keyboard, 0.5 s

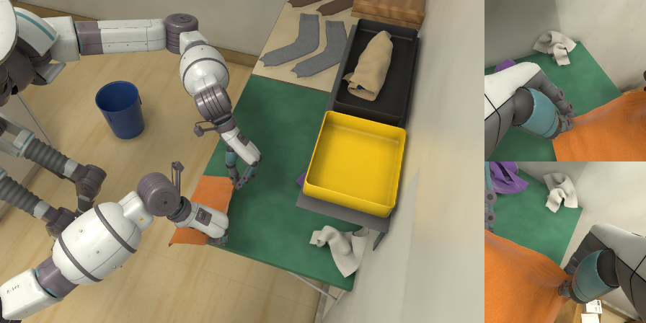R -94 1034 463, -4 99 9, 94 7 -32, 0, tips 19 48 154, 26 62 154, 5 61 155. L -25 1025 627, -18 94 -31, -94 -7 33, 0, tips 21 -53 153, 34 -64 155, 5 -60 154. Base. Camera 1918, -1 83 56, 100 1 0

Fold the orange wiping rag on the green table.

R> d7 f4 s3 j1 L> d7 f3 s3 j1
